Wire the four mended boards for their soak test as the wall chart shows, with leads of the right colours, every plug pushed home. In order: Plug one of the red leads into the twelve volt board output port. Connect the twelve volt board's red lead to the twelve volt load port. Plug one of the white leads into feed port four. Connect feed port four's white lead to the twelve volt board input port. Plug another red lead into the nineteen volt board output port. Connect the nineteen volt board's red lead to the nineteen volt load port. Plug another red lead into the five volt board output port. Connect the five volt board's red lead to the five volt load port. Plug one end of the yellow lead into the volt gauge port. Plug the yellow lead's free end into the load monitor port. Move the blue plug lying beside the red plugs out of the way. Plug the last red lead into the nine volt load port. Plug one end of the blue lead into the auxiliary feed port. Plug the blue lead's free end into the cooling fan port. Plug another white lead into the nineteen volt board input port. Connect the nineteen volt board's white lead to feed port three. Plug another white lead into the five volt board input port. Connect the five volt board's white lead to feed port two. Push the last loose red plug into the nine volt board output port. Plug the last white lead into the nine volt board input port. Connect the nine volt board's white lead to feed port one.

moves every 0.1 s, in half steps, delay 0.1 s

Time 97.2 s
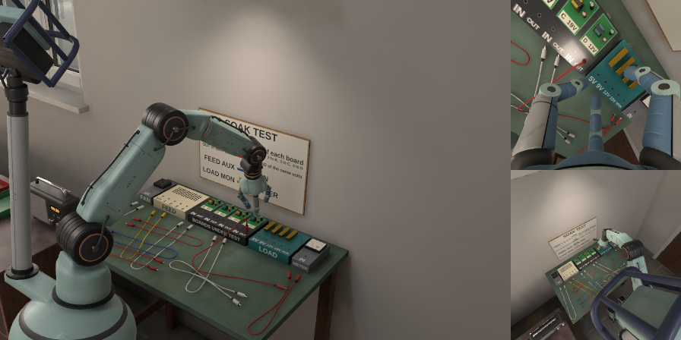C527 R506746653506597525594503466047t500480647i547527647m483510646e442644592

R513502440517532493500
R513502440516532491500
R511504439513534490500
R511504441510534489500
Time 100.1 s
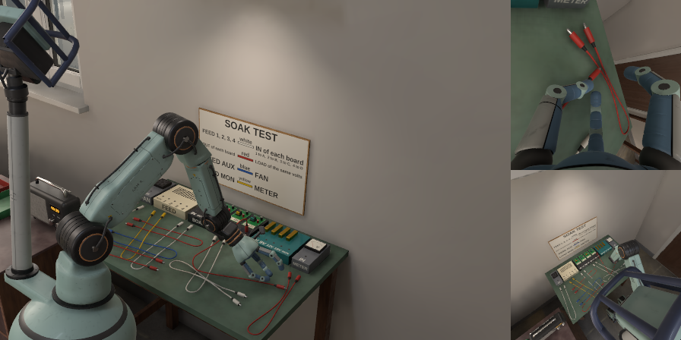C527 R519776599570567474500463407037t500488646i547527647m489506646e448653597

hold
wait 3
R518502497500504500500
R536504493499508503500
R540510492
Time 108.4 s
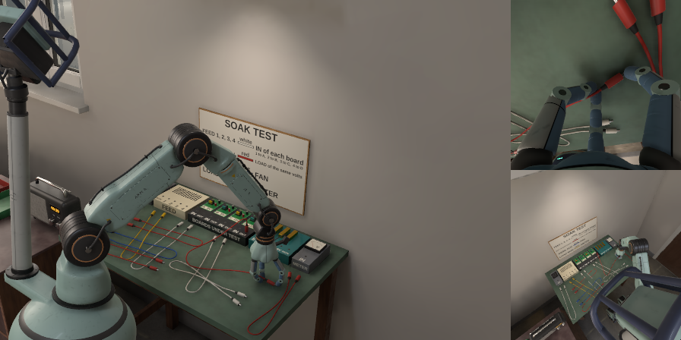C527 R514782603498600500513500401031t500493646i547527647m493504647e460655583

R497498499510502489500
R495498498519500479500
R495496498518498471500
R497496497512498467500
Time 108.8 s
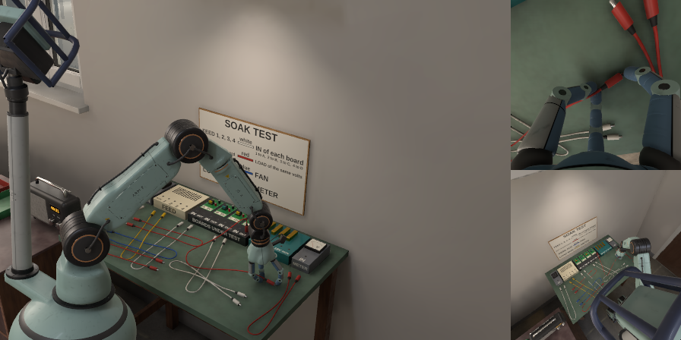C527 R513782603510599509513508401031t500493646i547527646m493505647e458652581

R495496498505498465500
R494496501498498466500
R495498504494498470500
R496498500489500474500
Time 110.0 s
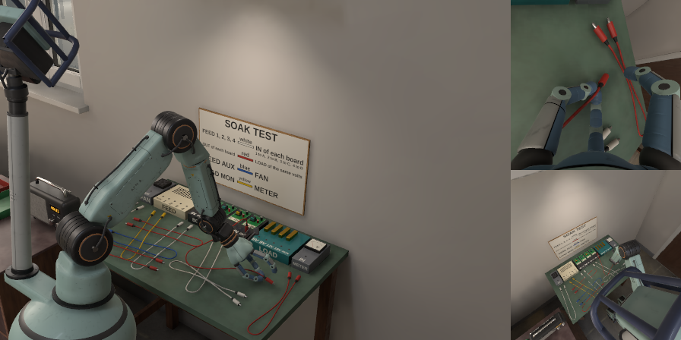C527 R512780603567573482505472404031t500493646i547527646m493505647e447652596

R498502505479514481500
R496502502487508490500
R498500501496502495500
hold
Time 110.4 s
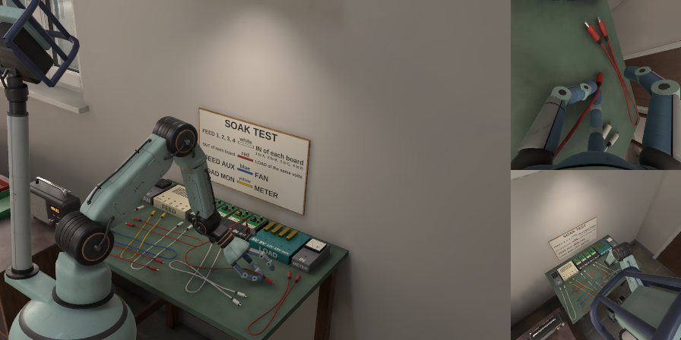C527 R512780603572562469494460408031t500493646i547527646m493504647e446659605

hold
hold
hold
hold
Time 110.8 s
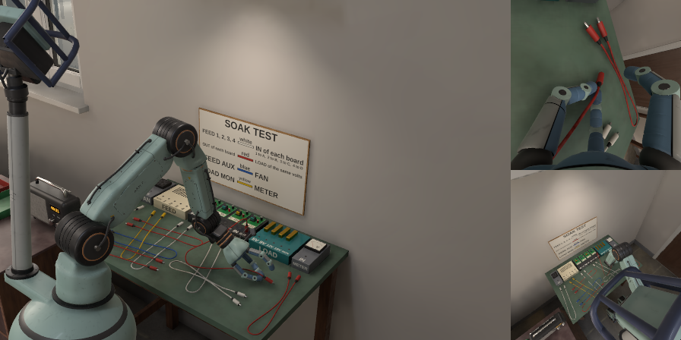C527 R512780603573561469494460408030t500493646i547527646m493504646e446659605

Ri487493500
Ri492496503
Ri494497503
Ri494496503
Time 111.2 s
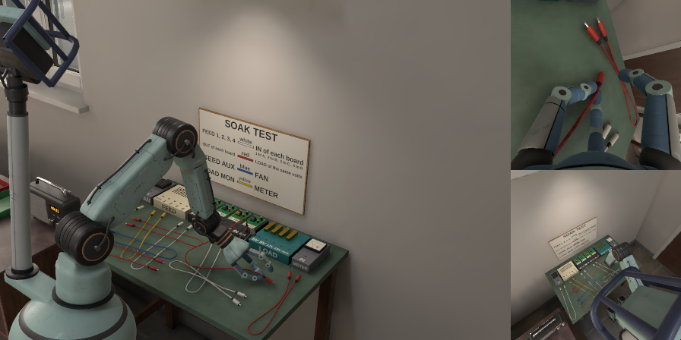C527 R512780603573561469494460408025t500493646i539523648m493504646e446659605

Ri493495502
Ri491495501
Ri490494500
Ri489494499
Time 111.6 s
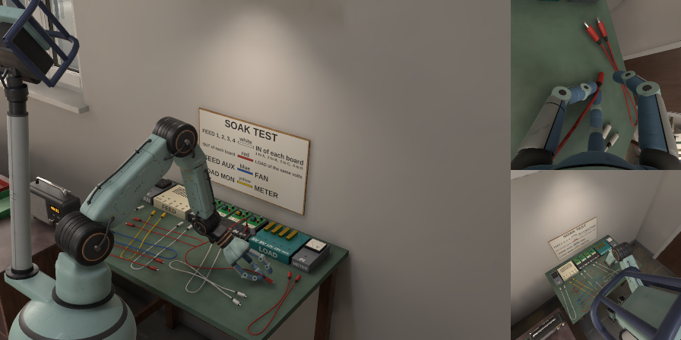C527 R512780603573561469494460408018t500493646i532518651m493504646e446659605

Ri489494499
Ri489494499
Ri489494498
Ri489494497
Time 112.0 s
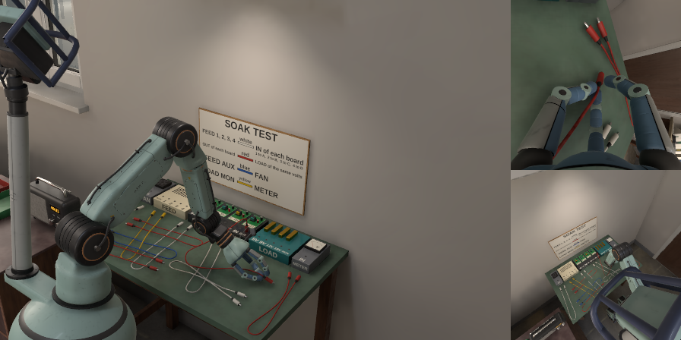C527 R512780603573561469494460408008t500493646i519511650m493504646e446659605

Ri489493496
R500498500i492495497
Ri491495497
R500496500i489494495m503499498
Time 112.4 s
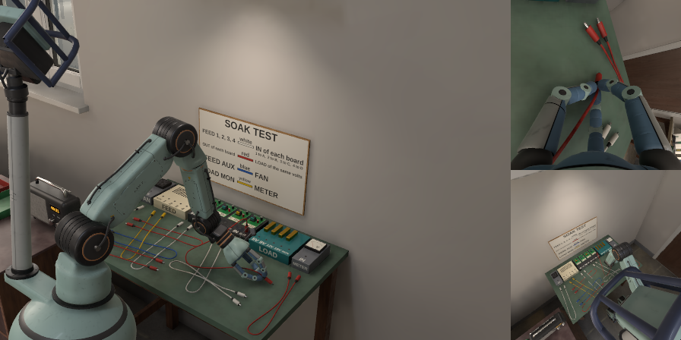C527 R512780603573561469494461408002t500493646i510506648m493504646e446659605

R502492499501498502500t500502499i488493494m505498497
R501480497505494507500t500504499i486492492m507499496
R501466497512488512500t500505498m509499495
R502456495516482517500t500506497i486492491m511499494
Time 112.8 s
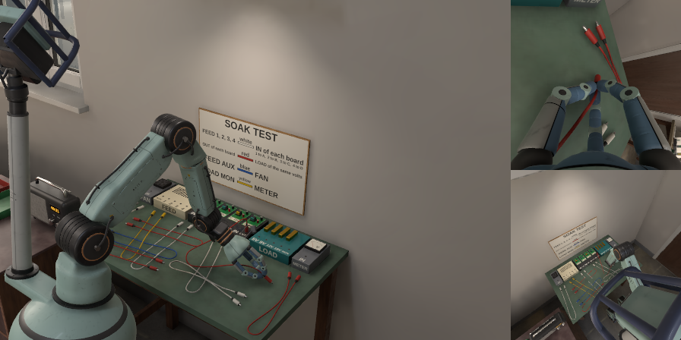C527 R512777603572564473498463407001t500493646i508505648m492503646e445656603

R502452495518478521500
R502452495518476521500
R504450498518476521500
R504450505515474520500
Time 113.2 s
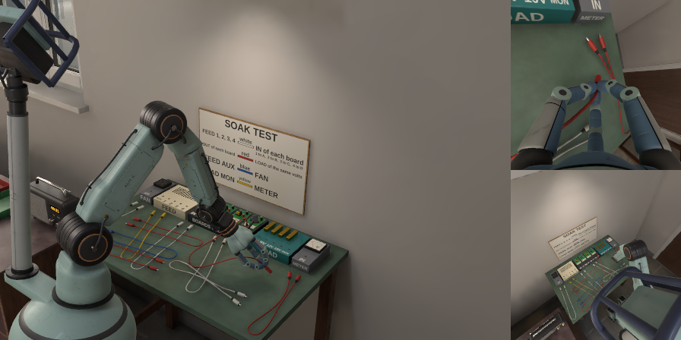C527 R513767603564576494519477405001t500493646i508505647m492503646e441642589

R505454511514472518500
R509462520512470517500
R512470528507468517500
R512478534503468516500
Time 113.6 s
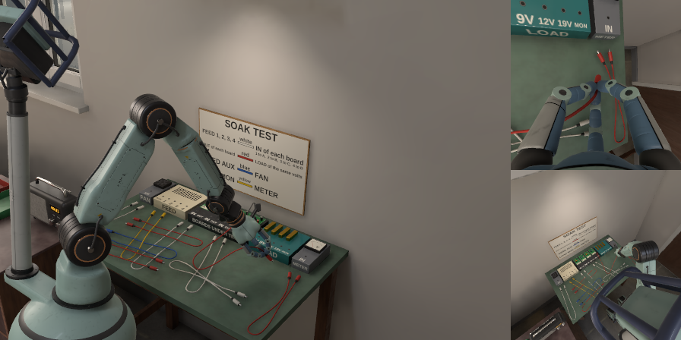C527 R513758607552584514541489410001t500493646i508506647m492503646e436634579

R512484538500468515500
R512492538500468515500
R514496538497468514500
R515496539496466515500
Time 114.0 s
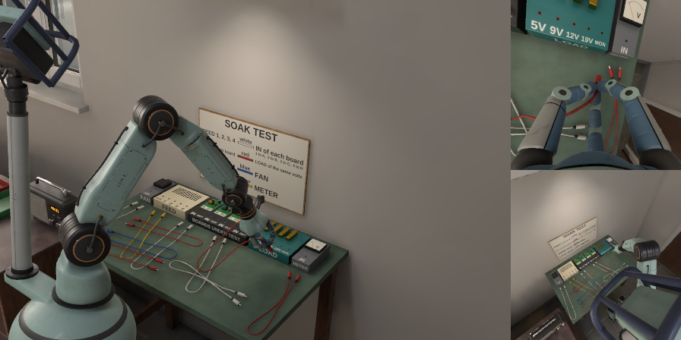C527 R516755615537589525563496422001t500493646i508506647m492503646e438634577

R512498538493466514500
R511500536492468512500
R511500536490468513500
R511500536490468511500
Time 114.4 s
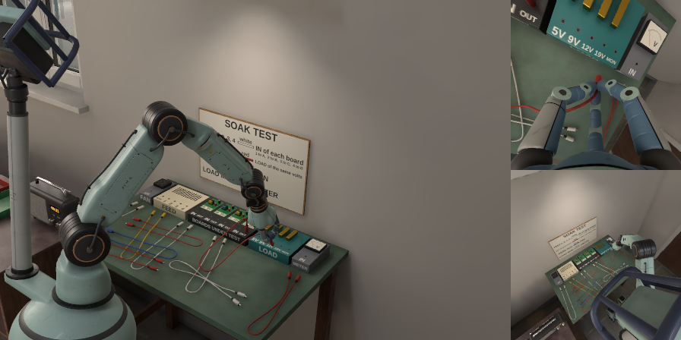C527 R518755624521594527581499441001t500493646i508506647m492503646e444639580

R509498537489468509500
R509498537486468508500
R509500537483470507500
R509502537483470505500
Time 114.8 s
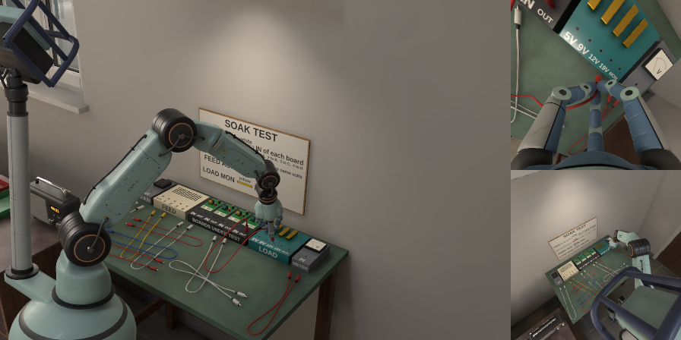C527 R520755631508597521593500462001t500493646i508506647m492503646e449646584

R510502539481470506500
R509504537480472504500
R507510536480474504500
R505522533484482503500
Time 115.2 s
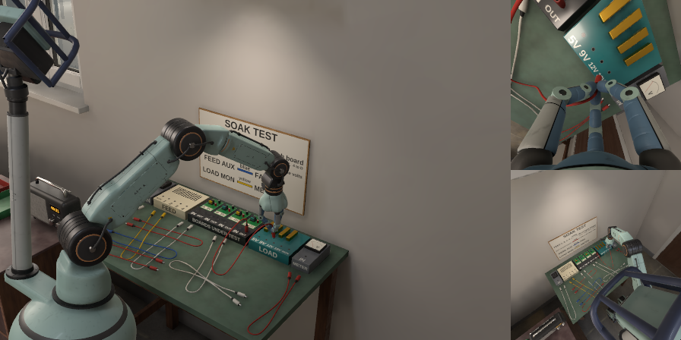C527 R522756639501600507599500484001t500493646i508506647m492503646e454655592

R505532526491490499500
R503524516496494500500
hold
hold
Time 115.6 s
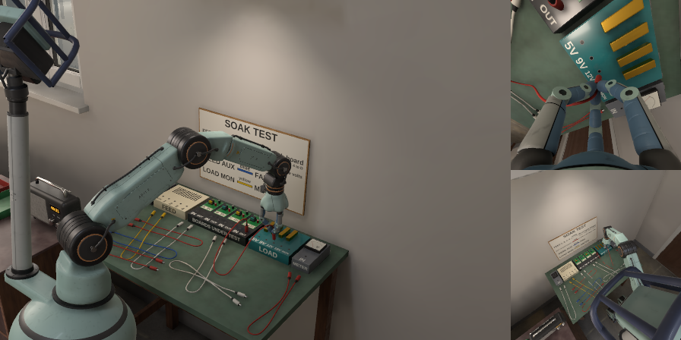C527 R523761644500600500600500492001t500493646i508506647m492503646e457665598

hold
R499504507t500501499i496496497m503500499
R497506512t500502498i494494495m505499498
R497504508t500503498i492492494m507499498
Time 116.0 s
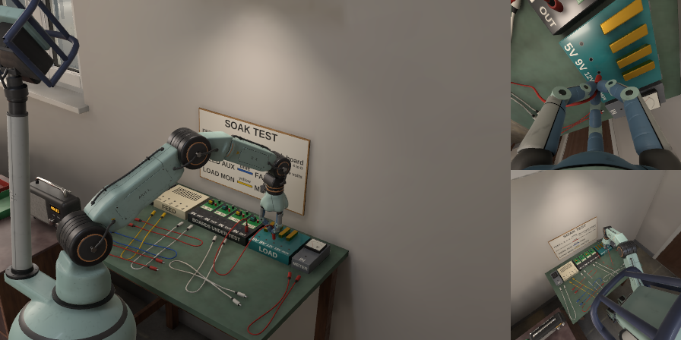C527 R522761645500600500600500491002t500492646i508506647m492503646e457665598

R499502503t500505498i489490492m510499497
Rt500507497i488490491m511500496
Rt500508497m512501495
hold
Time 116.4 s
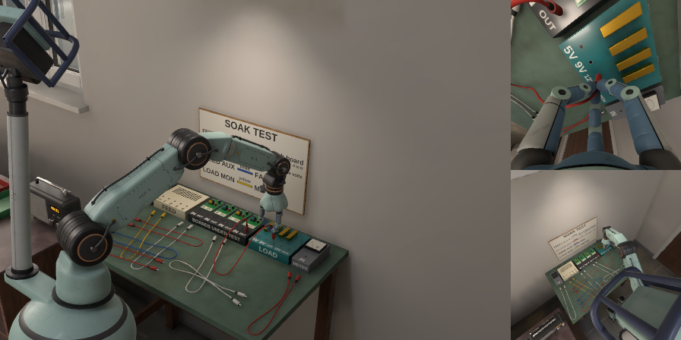C527 R522762645500600500600500491001t500492646i509505647m493502646e457666599

R498502496
R499504494
R502508495
R503510497
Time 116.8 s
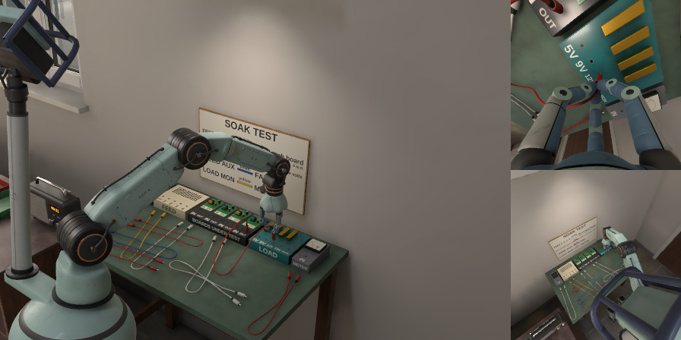C527 R522762645500600500600500491000t500493646i510505647m494503646e457665598

R501508497
R499506498
R500504500
hold
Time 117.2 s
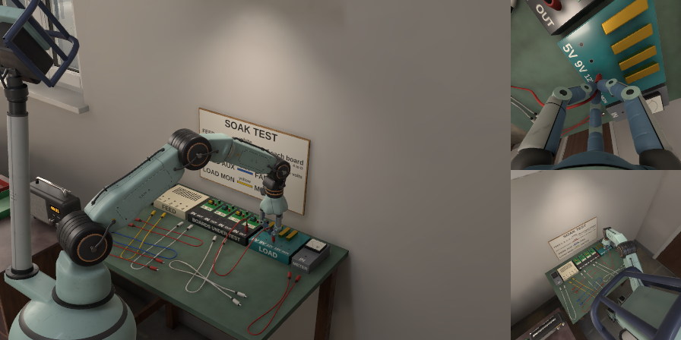C527 R522764644500600500600500491000t500493646i510505647m494503646e457666598

R503502503
R506502504t500501499i492496497m502500499
R506504504t500501498i488494494m502501497
R504504505m503501497
